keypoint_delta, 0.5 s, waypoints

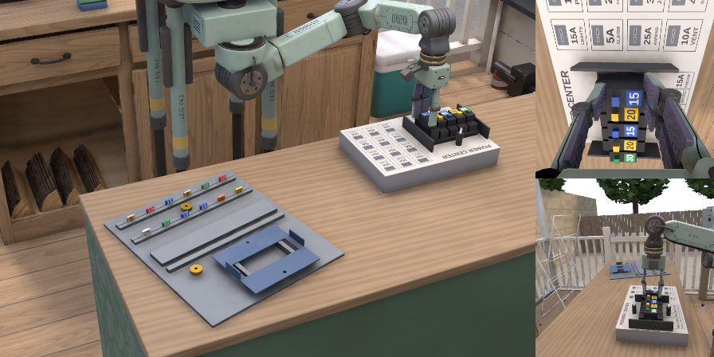R 421 1023 1794, 2 100 -4, -41 4 91, 44. Base. Camera 2005, 1 56 83, 100 -2 0

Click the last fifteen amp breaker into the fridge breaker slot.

R502503494493502516500497499 B500500500
